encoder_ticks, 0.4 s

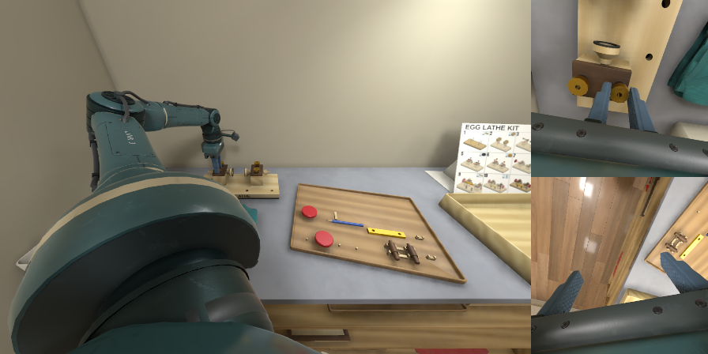R joints 126 22 -105 78 -57 96 -126, 479 -95 334, 0 0 -100, 0 100 0, 110. L joints 32 107 -55 70 111 -74 111, 251 710 112, -1 0 -100, -58 -82 0, 25. Torso joints 372. Base. Head 57 34. Camera 77 74 498, 45 69 -57, 84 -54 0
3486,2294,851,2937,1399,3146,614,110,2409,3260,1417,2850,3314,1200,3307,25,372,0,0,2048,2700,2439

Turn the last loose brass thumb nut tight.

3486,2294,851,2938,1398,3146,614,110,2457,3253,1392,2851,3292,1188,2736,1,372,0,0,2048,2699,2439
